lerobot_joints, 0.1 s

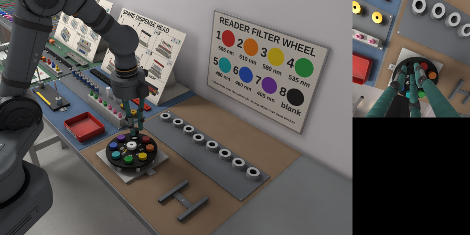R joints -22 52 17 121 -14 45 96, 475 -106 77, 3 -5 -100, 70 -71 6, 23. Torso joints 730. Base. Camera -197 -570 705, 73 35 -59, 44 -90 3
{"j1.pos": -21.7, "j2.pos": 51.6, "j3.pos": 17.1, "j4.pos": 121.1, "j5.pos": -14.3, "j6.pos": 45.2, "j7.pos": 95.7, "grip.pos": 18, "t1.pos": 730.0, "forward.pos": 0.0, "left.pos": 0.0, "turn_left.pos": 0.0}

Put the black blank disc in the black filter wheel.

{"j1.pos": -21.9, "j2.pos": 51.6, "j3.pos": 17.1, "j4.pos": 121.4, "j5.pos": -13.8, "j6.pos": 44.8, "j7.pos": 95.7, "grip.pos": 11, "t1.pos": 730.0, "forward.pos": 0.0, "left.pos": 0.0, "turn_left.pos": 0.0}
